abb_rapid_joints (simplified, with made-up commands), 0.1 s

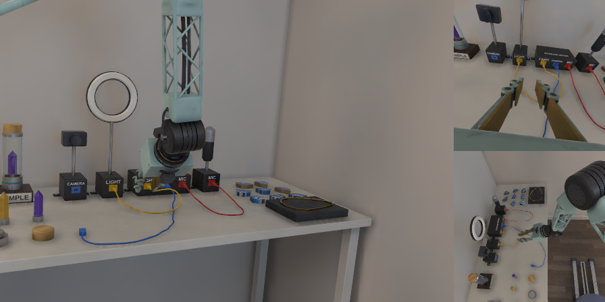R joints -38 59 112 127 50 8, 601 703 96, 6 82 -57, 100 -7 1, 37. Torso joints 225. Base. Camera 122 -573 447, 50 85 -17, 87 -49 8
MoveAbsJ [-37.8,59.1,112.3,126.9,49.6,7.7], v10, fine, tool0;
g_MoveTo 37.0;
Set_torso [225.0];
Set_base [0.0,0.0,0.0];

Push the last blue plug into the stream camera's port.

MoveAbsJ [-37.7,58.1,119.0,129.7,52.4,3.0], v300, fine, tool0;
